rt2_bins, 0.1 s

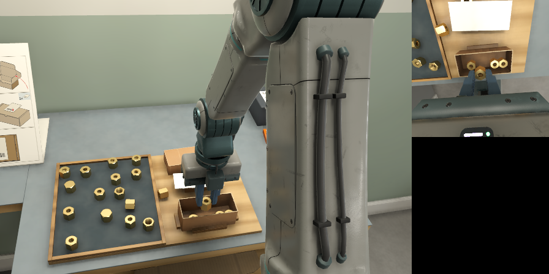R 452 -14 893, 0 0 -100, -2 -100 0, 21. Base. Camera -36 171 1509, 72 -25 -65, -25 -96 9

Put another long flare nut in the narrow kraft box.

0 128 128 121 128 128 128 226 128 128 128
